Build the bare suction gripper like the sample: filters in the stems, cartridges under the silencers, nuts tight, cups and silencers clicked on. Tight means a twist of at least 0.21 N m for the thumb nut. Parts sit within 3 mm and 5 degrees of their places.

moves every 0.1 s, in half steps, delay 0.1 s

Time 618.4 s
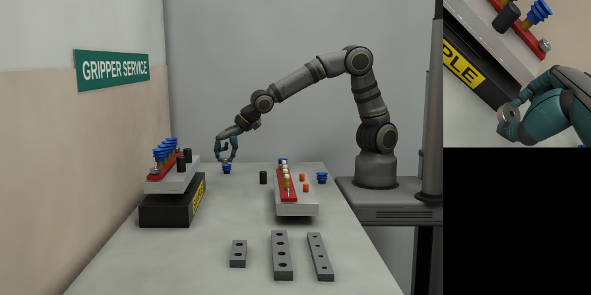C511 R506571579492600501401492511012t513522604i513556605m505538553e608497585

R558474392500490498500
R558474390500490498500
R558478390500490498500
R558478390500488498500
R558480390498488498500
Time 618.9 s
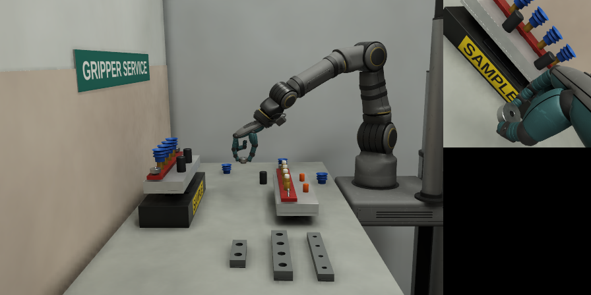C511 R519565553493600501400493502012t513522604i513556605m505538553e617495586

R558482390498490498500
R558484390498490498500
R558488390500490498500
R558494392500488498500
R556498394500488500500
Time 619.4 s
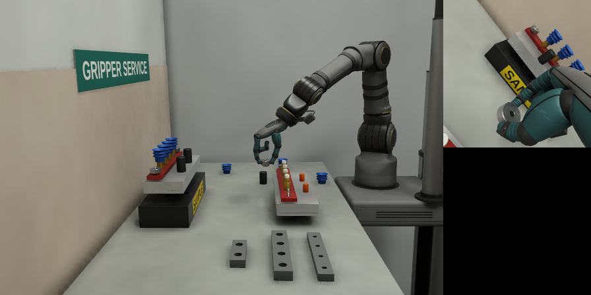C511 R533562527494600500400494494012t513522604i513556605m505538553e618495582

R549508406500490500500
R541518421498490500500
R528528447498490498500
R517530471498490498500
R506522488500492498500
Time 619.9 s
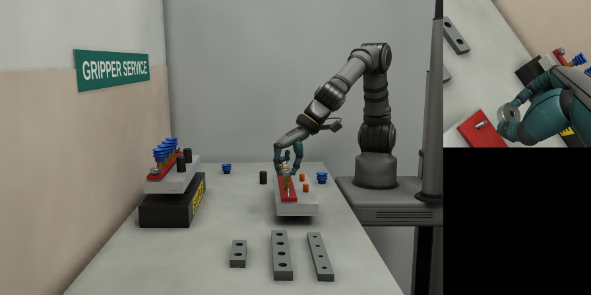C511 R542567511495600499401495486012t513522604i513556605m505538553e617497576

hold
hold
hold
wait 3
R498496504
hold
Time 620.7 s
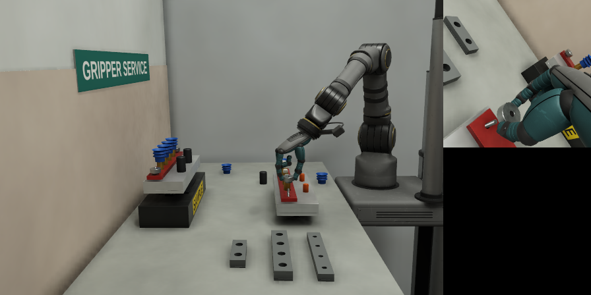C511 R542568510495600499401495484012t513522604i513556605m505538553e616497576

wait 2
R500500502
R500504502
R502508502
R500510502
R500510502
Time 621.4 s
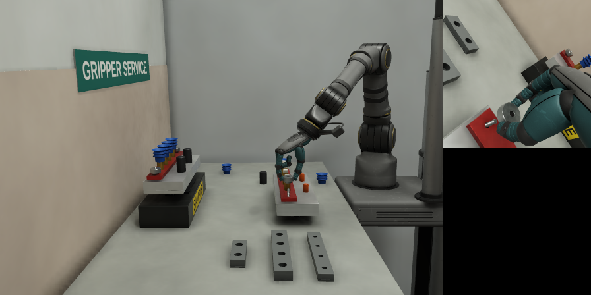C511 R542569510495600499401495484012t513522604i513556605m505538553e616497575

R500510502
R500510502
R500510502
R498510502
R498510502
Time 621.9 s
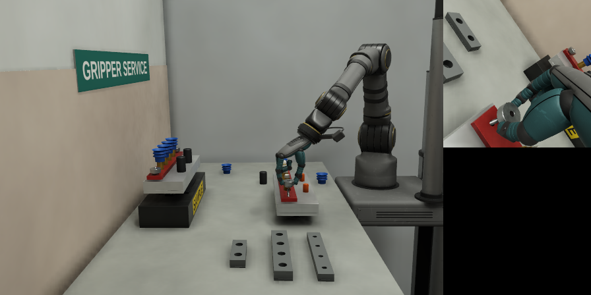C511 R542572510495600499401495484012t513522604i513556605m505538553e616497575

R498510502
R500512502
R500512502
R500510502
R498510502
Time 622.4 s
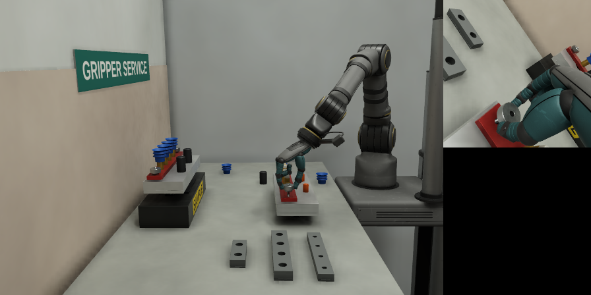C511 R542574510495600499401495484012t513522604i513556605m505538553e615498574

R500510502
R500510502
hold
hold
hold
